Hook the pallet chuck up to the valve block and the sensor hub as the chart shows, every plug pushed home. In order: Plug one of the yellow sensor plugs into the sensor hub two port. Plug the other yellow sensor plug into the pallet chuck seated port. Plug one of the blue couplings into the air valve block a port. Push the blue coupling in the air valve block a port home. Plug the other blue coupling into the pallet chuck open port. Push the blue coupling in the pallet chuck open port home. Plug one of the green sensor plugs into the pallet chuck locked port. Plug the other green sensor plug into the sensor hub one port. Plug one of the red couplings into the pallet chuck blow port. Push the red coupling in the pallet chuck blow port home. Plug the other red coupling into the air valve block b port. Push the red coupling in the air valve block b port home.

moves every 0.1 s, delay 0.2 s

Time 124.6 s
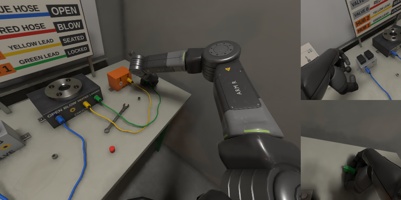C545 R506609396484595527586500551007t518530606i518560608m506544574r490540566l478539559e557537334 L393548256523595522567501426017t517475606i517430608m507457574r490460566l478461560e382541160 E467536

Rt501514493i503485492
Ri503487493m500500497r500500497l501500497
Rt501515493i502486493m500500497r500500497
Rm500500497l500501498
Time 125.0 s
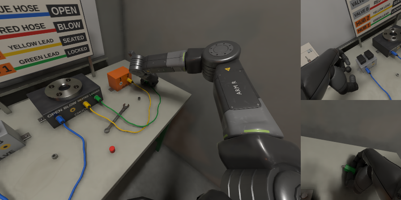C545 R506609396484595526586500551003t518532605i519558606m506544572r490540563l479539557e557537334 L393548256523595522567501426017t517475606i517430608m507457574r490460566l478461560e382541160 E467536

Rm500500497r500501497l500500498
Ri499486493m500500497l500500498
hold
Rt503514492m500500497r500501498l500501498
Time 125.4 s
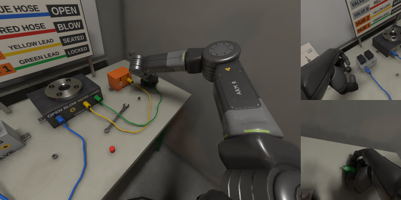C545 R506609396484595526586500551002t517534606i523558607m506544568r490540560l479540554e557537334 L393548256523595522567501426017t517475606i517430608m507457574r490460566l478461560e382541160 E467536

hold
R501494499
R501482499m500501498r500501499l500501499
R500470496501499501500t502512493i502487493r500501499
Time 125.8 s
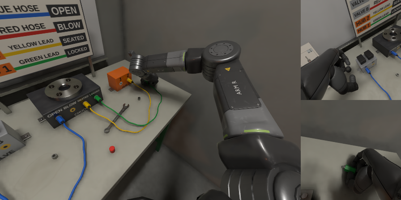C545 R506609396484595526586500551002t517534606i518558607m506544564r490542557l478541552e557537334 L393548256523595522567501426017t517475606i517430608m507457574r490460566l478461560e382541160 E467536

R498465490t502507496i502491496r500501498l500501499
R495465479502497501500t502505497i498493497
R489466465502494501500e510478492
R482474454502489501500
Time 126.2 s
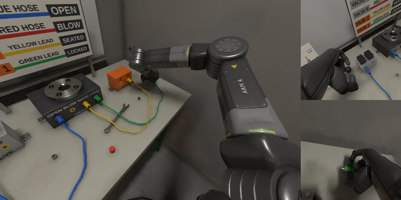C545 R506600394484595527585500552002t517534606i525557607m506545563r490542556l478542551e559533333 L393548256523595522567501426017t517475606i517430608m507457574r490460566l478461560e382541159 E467536

R476487448500485500500t501507496i500491496
R472502448498481499500t501509495i501490495
R469510452498480498500t501511494i502488494r500501500
R471518463498483498500t501512492i503487493
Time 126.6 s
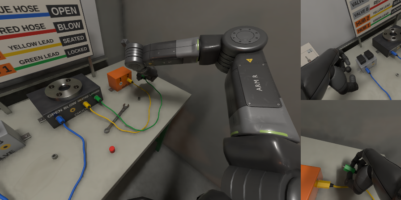C545 R499590379479594527578500562004t519533607i519559608m506545562r490543555l478542550e563526331 L393548256523595522567501426017t517475606i517430608m507457574r490460566l478461560e382541160 E467536

R476524479499490499500t500508495i501491496
R485522494499496500500t500507496i499493496
R494513499t501505497
Ri501493497
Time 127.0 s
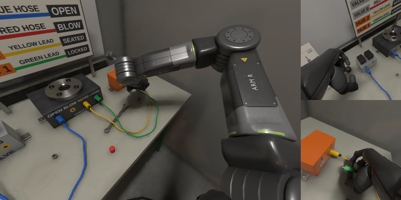C545 R488597364476595520563499578003t518533606i522558608m506545562r490543555l478542550e558527332 L393548256523595522567501426017t517475606i517430608m507457574r490460566l478461560e382541160 E467536

hold
hold
hold
R492500507t500506496i501492496
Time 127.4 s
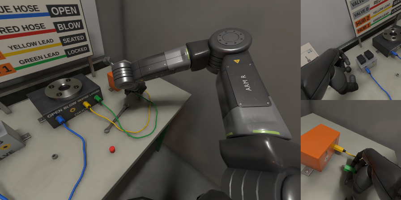C545 R486600364476595519562500578004t519533606i518559608m506545562r490543555l478542550e556529332 L393548256523595522567501426017t517475606i517430608m507457574r490460566l478461560e382541160 E467536

R484500514500500501500t501507496
R479499518i502491496e479501501
R480499517e479500500
R485499513
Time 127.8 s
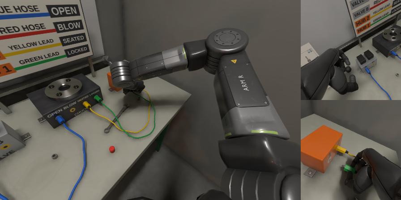C545 R483600366476595519562500578004t519533606i518559608m506545562r490543555l478542550e553529333 L393548256523595522567501426017t517475606i517430608m507457574r490460566l478461560e382541160 E467536

R490499508501501500500
R494498504501502500500
R495498503501503501500
R495498503500504501500t501509495i501489495
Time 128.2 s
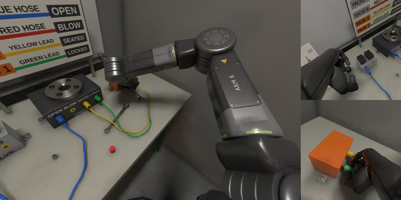C545 R477600372476595519563500578004t519533606i519559608m506545562r490543555l478542550e546530333 L393548256523595522567501426017t517475606i517430608m507457574r490460566l478461560e383541160 E467536

R494498503500504501500t502511493i502487493
R494498503500504500500t503513492i503486492
R493498504501503500500t503515492i502484491
R492498504501502500500t504516491i502482489
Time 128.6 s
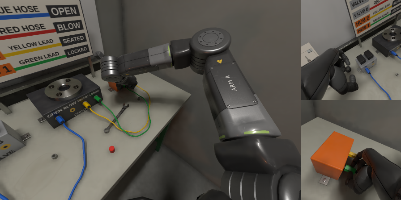C545 R475600373476595521566500575003t517534606i520559608m506545562r490543555l478542550e543530333 L393548256523595522567501426017t517475606i517430608m507457574r490460566l478461560e382541160 E467536

R492498505
hold
hold
R495497502500500501500
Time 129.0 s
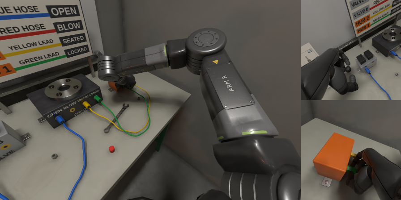C545 R474600374477595522569499572002t516535605i519559607m506545562r490543555l478542550e540531333 L393548256523595522567501426017t517475606i517430608m507457574r490460566l478461560e382541160 E467536

hold
hold
Rt503508496i501490495
R496497502t500499500i500499500
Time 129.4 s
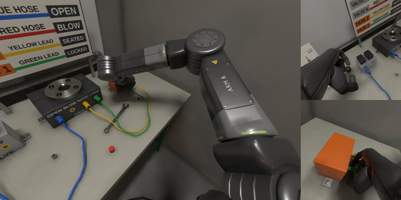C545 R473600374477595522570500572002t515535605i519559608m506545562r490543555l478542550e540531333 L393548256523595522567501426017t517475606i517430608m507457574r490460566l478461560e382541160 E467536

R497498502i501500500
R499498501t501498500i501500499
R501499499t500497500i500501499
R503498498t500497500i500501499
R504494497t500491502i499508499m500499504r500498504l501498503
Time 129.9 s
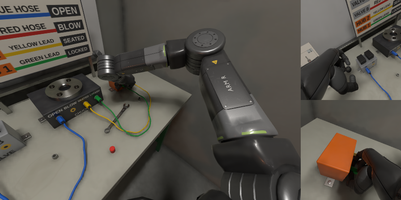C545 R473600374477595522569500572005t515533605i519562608m506545562r490543555l478542550e541531332 L393549256523595522567500426017t517475606i517430608m507457574r490460566l478461560e383541160 E467536

R505489497t501493502i498509499m500499506l500499503
R506483496i499506500m500500507r500498507l501498505
R509478494t501499500i499501500m500500506r500500504l500499503
R516472487t501500500m500500505r500500504
